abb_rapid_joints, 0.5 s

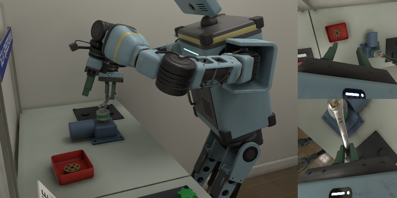R joints 79 48 -60 113 -101 88 -8, 463 -184 144, 13 27 -95, 92 -39 1, 17. L joints 108 32 -73 92 -102 95 48, 567 153 284, 33 -6 -94, -18 -98 0, 60. Torso joints 483. Base. Camera 575 1161 570, -21 -93 -31, -98 22 0
T_ROB_R: MoveAbsJ [78.5,47.6,-59.5,113.0,-101.3,88.1,-8.1], vmax, fine, tool0;
T_ROB_R: g_MoveTo 16.6;
T_ROB_L: MoveAbsJ [107.9,32.3,-73.3,92.3,-102.3,94.8,47.5], vmax, fine, tool0;
T_ROB_L: g_MoveTo 59.5;
Set_torso [483.0];
Set_base [0.0,0.0,0.0];

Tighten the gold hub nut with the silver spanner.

T_ROB_R: MoveAbsJ [76.5,47.1,-60.1,124.5,-108.9,90.2,22.2], vmax, fine, tool0;
T_ROB_R: g_MoveTo 0.3;
T_ROB_L: MoveAbsJ [108.2,33.0,-73.0,92.0,-102.1,95.2,47.2], vmax, fine, tool0;
Set_base [-0.2,0.0,0.0];
